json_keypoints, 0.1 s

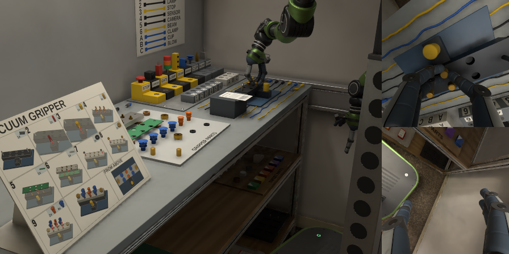R 147 -236 720, 44 -24 -87, 64 -60 49, 126, tips 0 -75 146, 12 74 147, -12 74 147. L 496 -53 933, -1 -7 -100, 30 95 -6, 4, tips 0 12 145, 12 -10 147, -12 -9 146. Base. Camera -642 1526 1440, 65 -67 -35, -71 -70 1
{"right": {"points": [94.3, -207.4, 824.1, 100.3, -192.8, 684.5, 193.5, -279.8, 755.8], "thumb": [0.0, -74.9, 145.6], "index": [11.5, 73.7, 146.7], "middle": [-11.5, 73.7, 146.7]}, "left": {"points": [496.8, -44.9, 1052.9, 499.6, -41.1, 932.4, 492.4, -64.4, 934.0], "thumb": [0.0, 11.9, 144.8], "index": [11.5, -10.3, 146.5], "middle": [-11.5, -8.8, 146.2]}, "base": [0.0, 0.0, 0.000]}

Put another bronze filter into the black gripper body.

{"right": {"points": [94.5, -207.4, 824.0, 100.4, -193.0, 684.4, 193.6, -279.9, 755.8], "thumb": [0.0, -74.8, 145.6], "index": [11.5, 73.6, 146.8], "middle": [-11.5, 73.6, 146.8]}, "left": {"points": [496.9, -44.9, 1052.6, 499.0, -43.3, 932.2, 493.0, -62.3, 933.5], "thumb": [0.0, 12.9, 144.8], "index": [11.5, -9.3, 146.5], "middle": [-11.5, -7.8, 146.2]}, "base": [0.1, 0.1, 0.000]}
